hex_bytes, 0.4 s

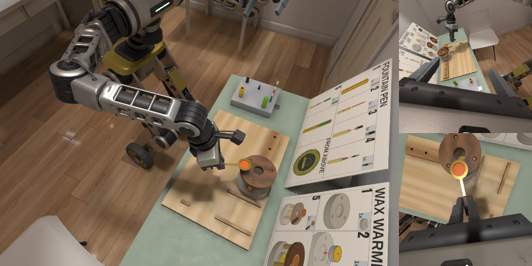R 67 610 330, 37 93 1, 1 0 -100, 11. L 207 426 776, -47 41 -78, -65 43 62, 110. Camera 747, 1 82 58, 100 -2 0

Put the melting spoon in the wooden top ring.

9077458576AB7FCB4BFFF800800800800800800000
